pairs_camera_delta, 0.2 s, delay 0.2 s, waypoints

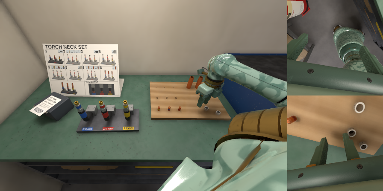R 293 38 584, 1 73 68, 87 -34 35, 33. L -408 185 113, 0 72 69, 77 -45 46, 110. Base. Head -40 44. Camera 510, 0 -72 -69

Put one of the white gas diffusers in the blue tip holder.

R: position x=+30 y=+7 z=+16 rotation rx=+0.1 ry=-0.4 rz=-0.5 | L: position x=-1 y=+0 z=-1 rotation rx=+0.0 ry=+0.0 rz=+0.1 | base forward=+0 left=+0 turn_left=+0.0 | head pan=+0.2 tilt=+0.0
